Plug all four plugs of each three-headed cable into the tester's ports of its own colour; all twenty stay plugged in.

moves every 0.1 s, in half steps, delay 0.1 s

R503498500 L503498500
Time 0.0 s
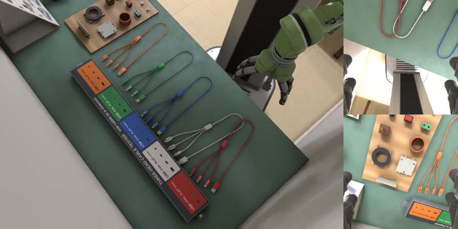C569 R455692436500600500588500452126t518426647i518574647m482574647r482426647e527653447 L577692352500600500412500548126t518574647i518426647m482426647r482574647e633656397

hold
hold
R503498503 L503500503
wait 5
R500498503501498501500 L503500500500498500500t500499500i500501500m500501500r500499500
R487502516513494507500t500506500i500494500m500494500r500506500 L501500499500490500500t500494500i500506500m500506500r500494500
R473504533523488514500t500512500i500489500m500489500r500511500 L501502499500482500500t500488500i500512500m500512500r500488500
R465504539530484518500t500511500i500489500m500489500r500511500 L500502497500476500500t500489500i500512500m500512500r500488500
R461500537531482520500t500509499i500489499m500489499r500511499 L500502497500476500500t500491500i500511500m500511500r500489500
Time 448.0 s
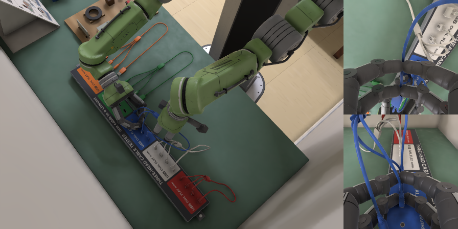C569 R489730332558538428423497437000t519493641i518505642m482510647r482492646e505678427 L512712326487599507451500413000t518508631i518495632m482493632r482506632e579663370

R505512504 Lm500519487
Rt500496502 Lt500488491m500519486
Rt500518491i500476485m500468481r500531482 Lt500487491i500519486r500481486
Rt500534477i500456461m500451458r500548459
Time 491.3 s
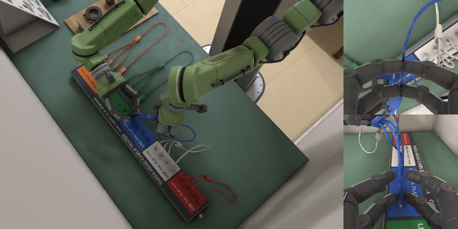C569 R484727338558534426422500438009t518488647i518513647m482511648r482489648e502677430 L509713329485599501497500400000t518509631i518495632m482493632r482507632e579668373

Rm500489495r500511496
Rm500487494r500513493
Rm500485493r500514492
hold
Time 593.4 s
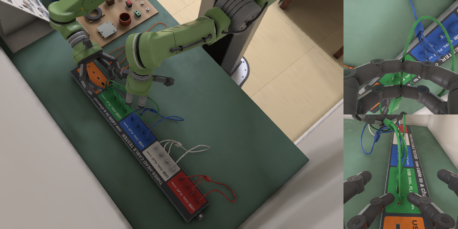C569 R463725364556536425423488437088t519454646i518557647m482513648r482486647e485677457 L488713350489599502486501401000t518508631i518495631m482494631r482507631e556666394

hold
Rm500494498r500507498
Rm500492497r500510497
Rm500490496r500512496
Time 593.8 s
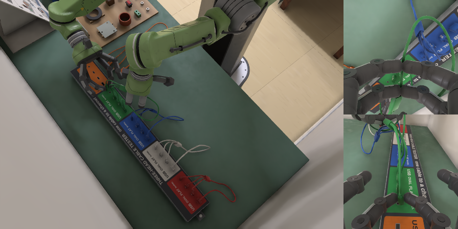C569 R463725364556536425423488437088t519454646i518557647m482511647r482489647e485677457 L488713350489599502486501401000t518508631i518495631m482494631r482507631e556666394

Rm500487495r500514495
Rm500485494r500515494
Rm500483493r500516493
R503500500503500500500
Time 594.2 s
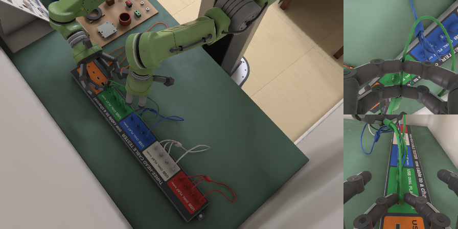C569 R463725364556536425423488437088t519454646i518557647m482510647r482491647e485677457 L488713350489599502486501401000t518508631i518495631m482494631r482507631e556666394

R510502493514500498500
R516504485525498496500
R514502488521500495500
R506498495508500499500
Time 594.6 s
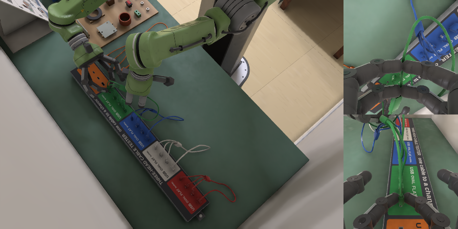C569 R464726362557543431424498436088t519454646i518557647m482510647r482491647e484675454 L488713350489599502486500401000t518508631i518495631m482494631r482507631e556666394

hold
hold
hold
hold
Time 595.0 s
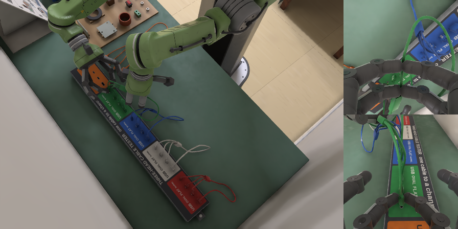C569 R465726362557544431424499436088t519454646i518557647m482510647r482491647e484675454 L488713350489599502486500401000t518508631i518495631m482494631r482507631e556666394

hold
R502500501
hold
R503502502
R503502502
R502504501
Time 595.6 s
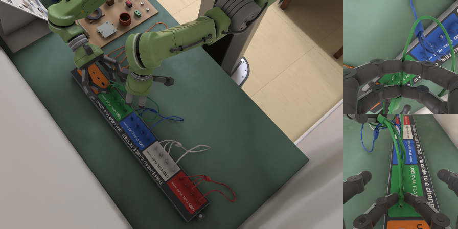C569 R465727362557544431424499436088t519454646i518557647m482510647r482491647e484675454 L488713350489599502486501401000t518508631i518495631m482494631r482507631e556666394

R502502501
R502502501m500502501r500497501
hold
hold
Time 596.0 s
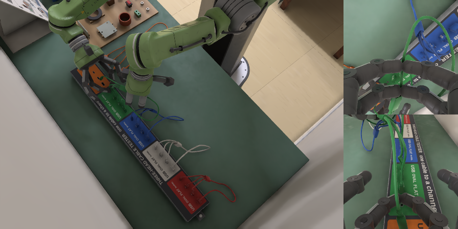C569 R465727362557544431424499436088t519454646i518557647m482507647r482493646e484676454 L488713350489599502486501401000t518508631i518495631m482494631r482507631e556666394

hold
hold
hold
Rm500509500r500492500
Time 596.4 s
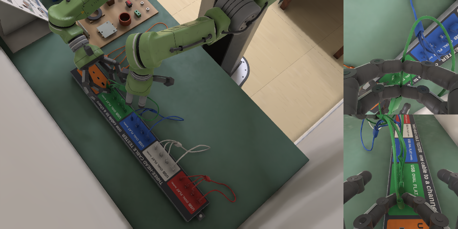C569 R465727362557544431424499436088t519454646i518557647m482508647r482492647e484676454 L488713350489599502486501401000t518508631i518495631m482494631r482507631e556666394

Rm500514499r500486499
Rm500514499r500486499
Rm500514500r500486500
hold
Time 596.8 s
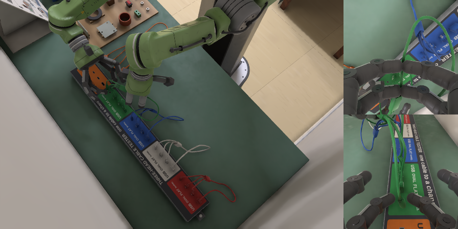C569 R465727362557544431424499436088t519454646i518557647m482520646r482480646e484676454 L488713350489599502486501401000t518508631i518495631m482494631r482507631e556666394

hold
hold
hold
hold
R498494506493500500500
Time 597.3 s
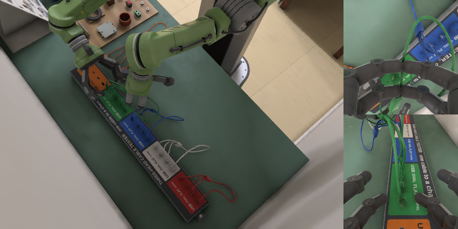C569 R465727362557544431424499436088t519454646i518557647m482527647r482473647e484676454 L488713350489599502486501401000t518508631i518495631m482494631r482507631e556666394

R493490512484500501500
R489490515480500500500
R491490513482500501500
R494492508487500501500
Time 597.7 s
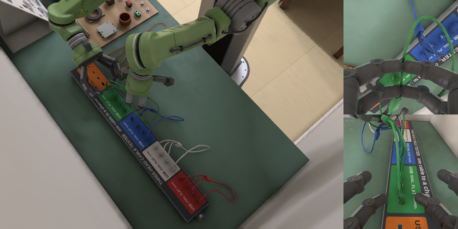C569 R463726364557537427424492436088t519454646i518557647m482527647r482473647e483677456 L488713350489599502486501401000t518508631i518495631m482494631r482507631e556666394

hold
hold
hold
R503498502
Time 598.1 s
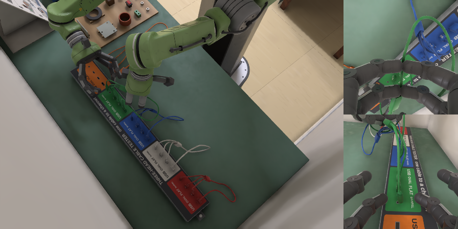C569 R462725364557534425424489436088t519454646i518557647m482527647r482473647e483677456 L488713350489599502486501401000t518508631i518495631m482494631r482507631e556666394

R505498504
hold
hold
hold
